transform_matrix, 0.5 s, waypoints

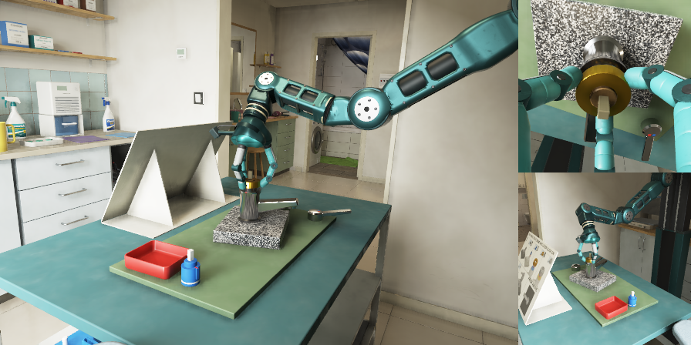R 628 6 144, 0 -1 -100, -17 -99 1, 45, tips 0 -32 153, 26 15 152, -26 15 152. Camera 266 819 371, 38 -90 -22, -92 -39 4
matrix: 0.986 -0.167 0.003 0.628 -0.167 -0.986 -0.010 0.006 0.004 0.009 -1.000 0.144; gripper: 0.045; thumb: 0.000 -0.032 0.153; index: 0.026 0.015 0.152; middle: -0.026 0.015 0.152

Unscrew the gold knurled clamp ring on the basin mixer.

matrix: 0.958 0.288 0.002 0.628 0.288 -0.958 -0.001 0.008 0.002 0.001 -1.000 0.144; gripper: 0.052; thumb: 0.000 -0.036 0.153; index: 0.029 0.017 0.153; middle: -0.030 0.017 0.152
